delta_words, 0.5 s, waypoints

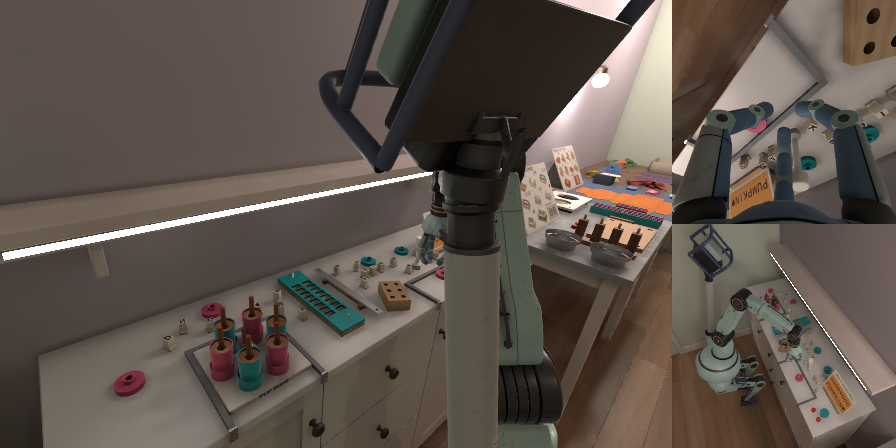R 324 477 920, 0 100 0, -81 0 59, 30, tips 0 -23 147, 20 11 147, -20 12 147. Base. Camera 573, 2 38 93, 100 -5 0

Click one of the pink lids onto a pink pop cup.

R right 72 down 39 away 63 tipaway 0t500501499i500500500m500500500 B500500500
